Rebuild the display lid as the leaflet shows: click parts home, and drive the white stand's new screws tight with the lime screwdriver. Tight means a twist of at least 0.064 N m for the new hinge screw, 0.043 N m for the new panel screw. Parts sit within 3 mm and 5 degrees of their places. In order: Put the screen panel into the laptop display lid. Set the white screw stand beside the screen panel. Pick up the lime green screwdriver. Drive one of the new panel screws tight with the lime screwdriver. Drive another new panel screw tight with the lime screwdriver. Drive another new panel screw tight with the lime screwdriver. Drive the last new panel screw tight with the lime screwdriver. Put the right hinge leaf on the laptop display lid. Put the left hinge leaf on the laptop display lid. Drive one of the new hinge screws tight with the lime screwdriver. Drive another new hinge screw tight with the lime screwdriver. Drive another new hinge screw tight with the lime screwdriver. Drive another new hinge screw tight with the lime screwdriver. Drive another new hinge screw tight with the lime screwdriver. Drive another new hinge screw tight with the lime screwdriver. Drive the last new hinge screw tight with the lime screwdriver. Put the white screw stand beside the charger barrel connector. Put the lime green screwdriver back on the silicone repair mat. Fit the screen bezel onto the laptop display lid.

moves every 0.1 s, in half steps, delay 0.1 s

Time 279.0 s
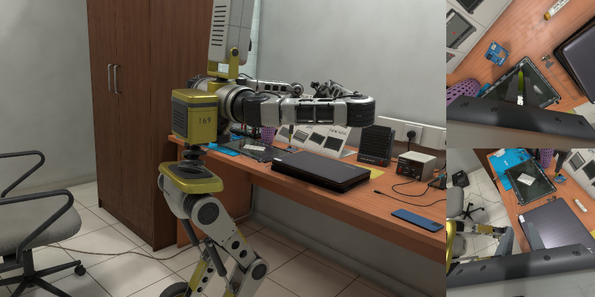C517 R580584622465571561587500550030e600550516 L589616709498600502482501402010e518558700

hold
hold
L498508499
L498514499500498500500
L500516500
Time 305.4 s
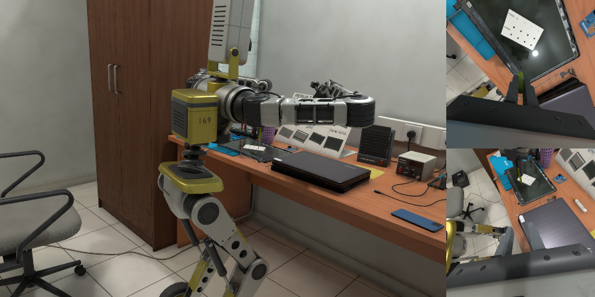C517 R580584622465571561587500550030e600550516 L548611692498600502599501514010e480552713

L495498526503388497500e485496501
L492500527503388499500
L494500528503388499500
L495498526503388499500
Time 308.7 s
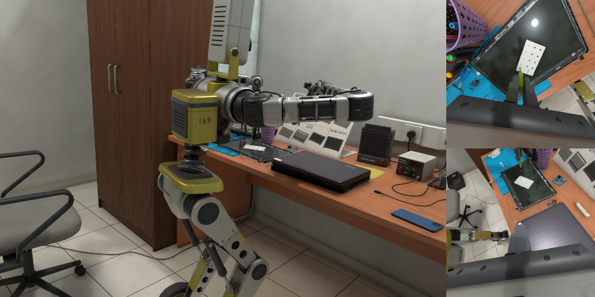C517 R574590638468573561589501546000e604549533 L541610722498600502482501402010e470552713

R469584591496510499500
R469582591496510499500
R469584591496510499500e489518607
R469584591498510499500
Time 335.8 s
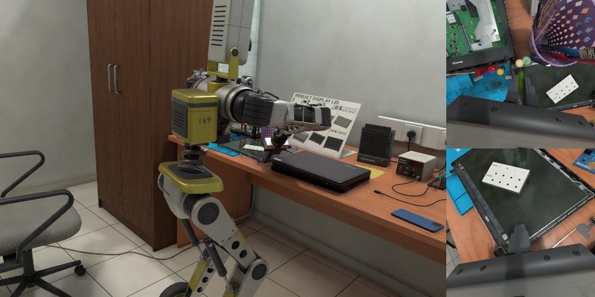C517 R559640683480577561595501530000e590571586 L540615758515599505533500406010e473555714

L499514502
L500510500
L500508500
L500508500
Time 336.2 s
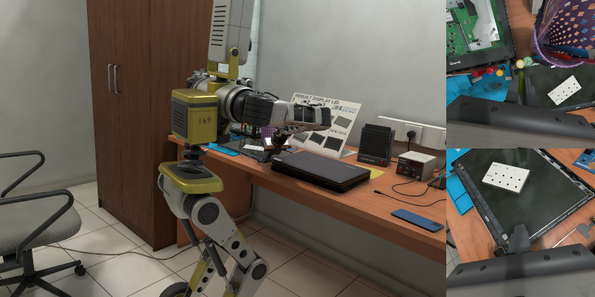C517 R559640683480577561595501530000e590571586 L540617758515599505533500406010e473556714

hold
L500504500502508501500
L500504500508550503500
L500504500513594505500
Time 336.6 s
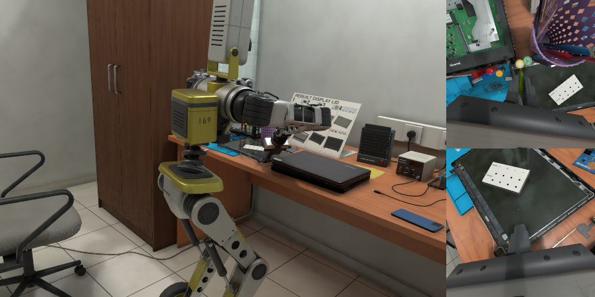C517 R559640683480577561595501530000e590571586 L540617758515599505519503402010e473556714

L500504500514616507500
L500504500516620508500
L500504500517620506500
L498504499517620506500e500498500
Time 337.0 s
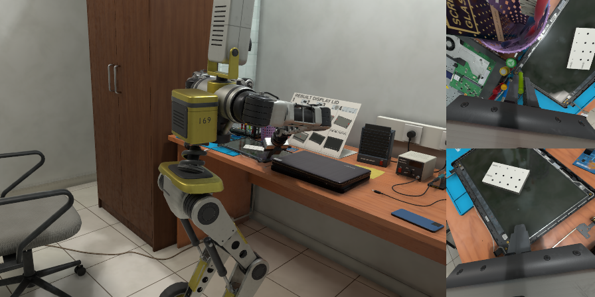C517 R559640683480577561595501530000e590571586 L540617758514599505437513423010e473557714

L498504499517620506500
L498506499517622506500
L500504500517620506500
L500504500517620506500
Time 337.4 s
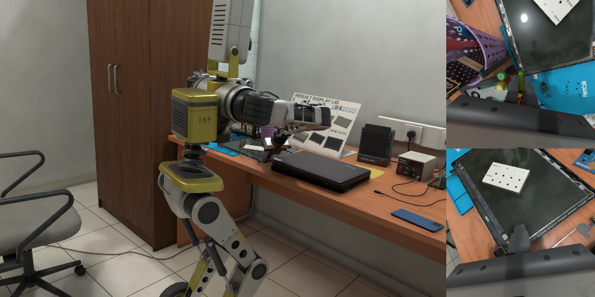C517 R559640683480577561595501530000e589571586 L540617758515599505401515503010e473557714

L498506499517620506500
L498506499517620506500
Re501502498 L497506501517620506500e500496500
L497506501517618506500
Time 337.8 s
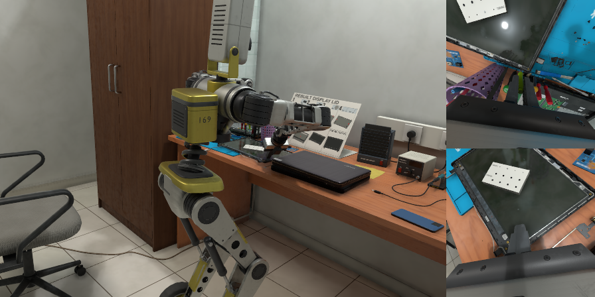C517 R559640683480577561595501530000e589571586 L540617758515599505441505580010e473557714

L499506502516618508500
L499506502518620509500
L497506501517620506500
L497506501517620506500
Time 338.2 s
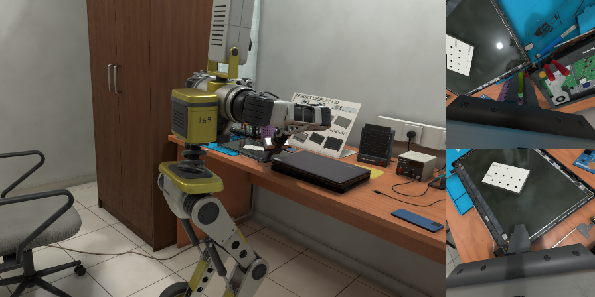C517 R559640683480577561595501530000e590571586 L539617758515599505525492597010e473557714

L499506502517620506500
L499506502519620507500
L499506502517618506500e502498501
L499504502517618506500
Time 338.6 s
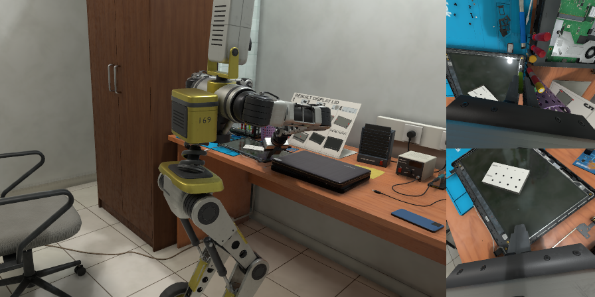C517 R559640683480577561595501530000e589571586 L539617758515599505590484540010e473558714

L499504502518620509500
L501504503519620507500
L499504502517618506500
L499506502517610506500
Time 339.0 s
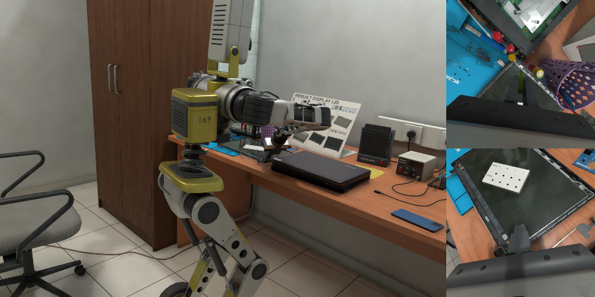C517 R559640683480577561595501530000e589571586 L540617758515599505588489453010e473558714

L499504502511570506500
L499504502503526503500
hold
hold
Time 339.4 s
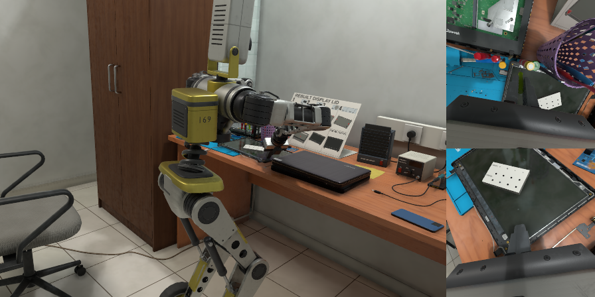C517 R559640683480577561595501530000e589571586 L540617758515599504569493428010e473558714

L499500502
L499494502500490500500
L500494500494450498500
Re499504502 L500496500487406495500e500492500
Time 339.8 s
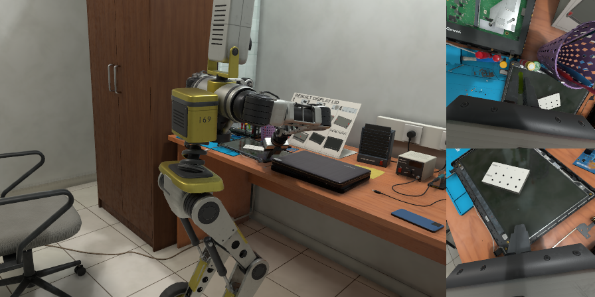C517 R559640683480577561595501530000e589571586 L540617758514599505579492439010e473558714

L500500500483386494500
L500500500483382494500
L498502499483380494500
L500502500481380493500
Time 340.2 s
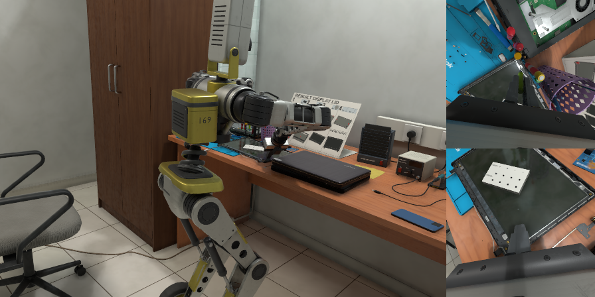C517 R559640683480577561595501530000e590571586 L539617758514599505596485523010e473557714

L500500500481380493500
L500500500482382496500e502494501
L500500500482382496500
L502500501483380494500
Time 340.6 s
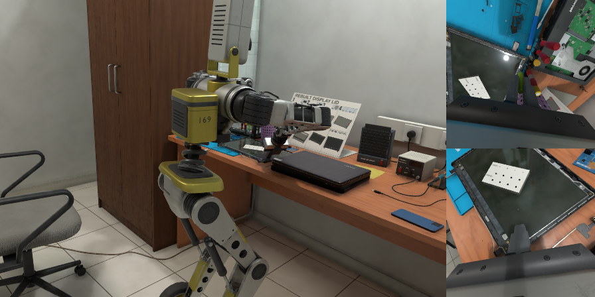C517 R559640683480577561595501530000e589570586 L539616758514599504542490590010e473557714

L500502500483380494500
L500500500483380494500
L500500500483380494500
Re500504500 L500500500482382496500e502492501
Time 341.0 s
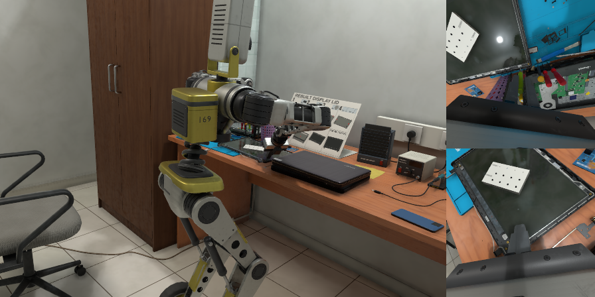C517 R559640683480577561595501530000e589570586 L539617758515599505455502589010e473557714

L500500500482382496500
L502500501483380494500
L503502499483380494500
L502500501483380494500
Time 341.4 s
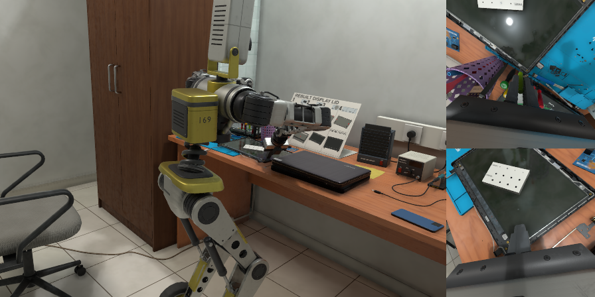C517 R559640683480577561595501530000e589571586 L539617758515599505403513521010e473556714

L502500501482382496500
L500500500482382496500
Re500502500 L500500500483380494500e500494500
L499500502483380494500
